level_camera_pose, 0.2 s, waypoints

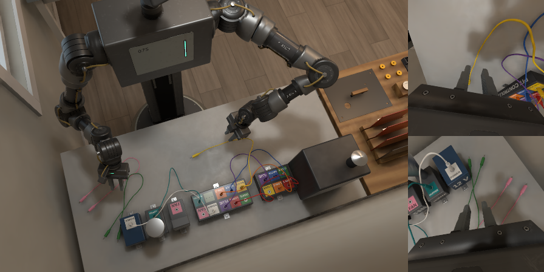R -320 1365 256, -2 87 -50, -100 0 3, 26. L 145 1406 495, -31 94 -15, 44 0 -90, 26. Base. Camera 1489, 2 94 33, 100 -2 0
R420841314498587450400500503026 L536852374469594485544500410026 B500500500

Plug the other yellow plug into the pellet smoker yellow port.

R420841314499586449400500502026 L521846366453585476545500411026
